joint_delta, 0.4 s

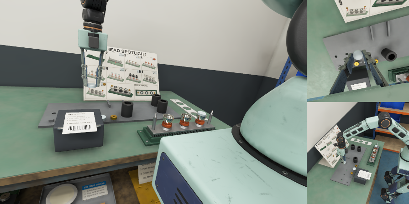R joints -22 46 -3 75 2 59 18, 598 204 135, 1 0 -100, 1 -100 0, 31. Torso joints 363. Base. Camera -36 254 291, 83 -45 -33, -42 -90 15

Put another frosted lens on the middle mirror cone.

R563369495741497397426494 B500500500
